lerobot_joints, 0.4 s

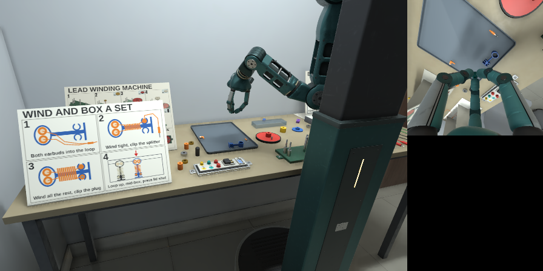R joints -64 -8 133 -36 -92 -131, 274 232 166, 11 12 -99, -99 -7 -12, 9, tips 0 -13 153, 11 6 153, -12 7 153. Torso joints 771. Base. Camera -637 615 468, 88 -24 -40, -26 -97 1
{"j1.pos": -63.7, "j2.pos": -7.8, "j3.pos": 133.2, "j4.pos": -35.8, "j5.pos": -91.9, "j6.pos": -130.8, "grip.pos": 6, "thumb_x.pos": 0.0, "thumb_y.pos": -12.5, "thumb_z.pos": 152.7, "index_x.pos": 10.5, "index_y.pos": 6.1, "index_z.pos": 152.7, "middle_x.pos": -12.3, "middle_y.pos": 7.1, "middle_z.pos": 152.5, "t1.pos": 770.9, "forward.pos": 0.0, "left.pos": 0.0, "turn_left.pos": 0.0}

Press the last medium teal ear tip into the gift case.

{"j1.pos": -75.9, "j2.pos": -6.7, "j3.pos": 132.4, "j4.pos": -32.3, "j5.pos": -90.5, "j6.pos": -135.4, "grip.pos": 0, "thumb_x.pos": 0.0, "thumb_y.pos": -11.0, "thumb_z.pos": 152.1, "index_x.pos": 8.1, "index_y.pos": 5.8, "index_z.pos": 151.6, "middle_x.pos": -10.3, "middle_y.pos": 6.1, "middle_z.pos": 151.2, "t1.pos": 770.9, "forward.pos": 0.0, "left.pos": 0.0, "turn_left.pos": 0.0}
